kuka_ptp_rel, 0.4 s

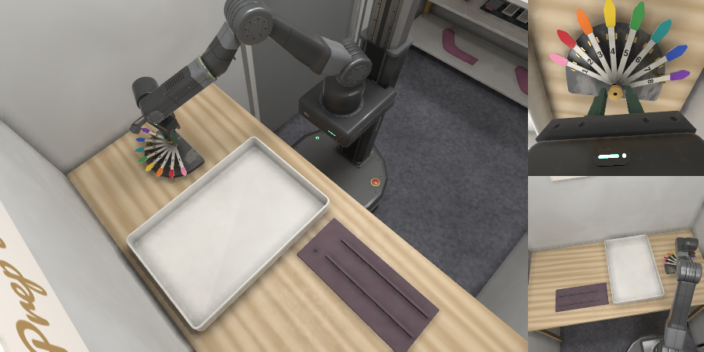R joints 20 55 57 0 67 149, 636 -285 899, 0 0 -100, 19 -98 0, 33. Torso joints 441. Base. Camera 834 493 1864, -29 -39 -87, -73 68 -7

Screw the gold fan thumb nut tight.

PTP_REL {A1 -0.05, A2 -0.02, A3 0.06, A4 -0.12, A5 0.00, A6 -47.85}
